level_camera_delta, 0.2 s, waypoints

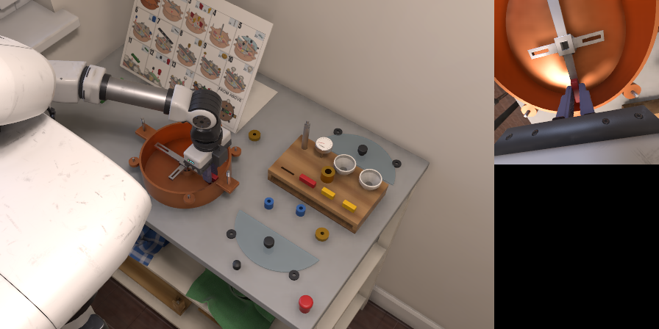R -81 1077 793, 1 100 0, 60 0 80, 11. Base. Camera 1949, 0 80 61, 100 -1 0

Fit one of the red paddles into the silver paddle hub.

R500500500500500500513
